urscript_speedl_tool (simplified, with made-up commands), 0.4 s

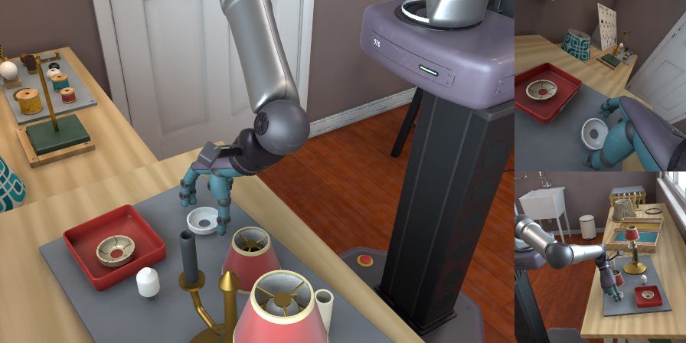R -88 571 642, -18 97 -16, -65 0 76, 77, tips 15 1 124, 24 93 125, 6 93 125, -10 40 66, -22 39 60. Base. Camera 608, 0 60 80, 100 0 0

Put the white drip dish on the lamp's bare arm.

speedl(in_tool([-0.002, 0.002, 0.010, 0.00, 0.00, 0.00]), a=5)
rq_move(52)
set_thumb([0.000, 0.007, 0.000])
set_index([0.000, -0.008, 0.000])
set_middle([0.000, -0.007, 0.000])
set_ring([0.000, 0.000, 0.000])
set_little([0.000, 0.000, 0.000])
set_base([0.000, 0.000, 0.000])
